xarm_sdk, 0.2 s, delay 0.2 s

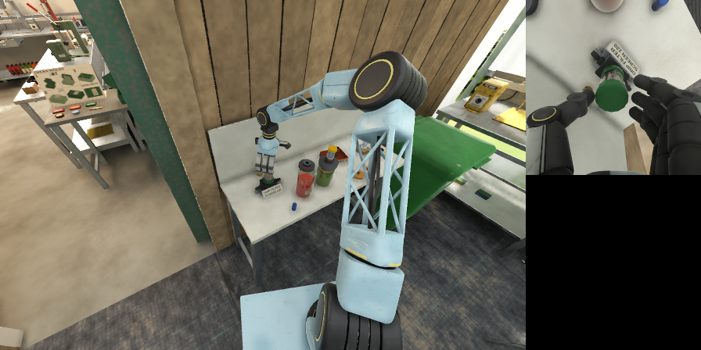R 762 61 180, 0 0 -100, -90 43 0, 60, tips 0 -43 176, 30 40 178, 0 40 178, -30 40 178. Camera 20 192 876, 69 -10 -72, -14 -99 0
arm.set_servo_cartesian([761.9, 61.4, 180.4, -179.7, 0.1, -115.6])
arm.set_gripper_position(333)
arm.move_thumb(0.0, -42.6, 175.9)
arm.move_index(30.3, 39.7, 178.1)
arm.move_middle(0.0, 40.3, 178.2)
arm.move_ring(-30.3, 39.8, 177.8)

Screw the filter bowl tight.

arm.set_servo_cartesian([764.0, 63.3, 179.8, -179.7, 0.0, -72.7])
arm.set_gripper_position(324)
arm.move_thumb(0.0, -41.6, 175.9)
arm.move_index(30.3, 39.3, 178.1)
arm.move_middle(0.0, 39.9, 178.2)
arm.move_ring(-30.3, 38.8, 177.8)
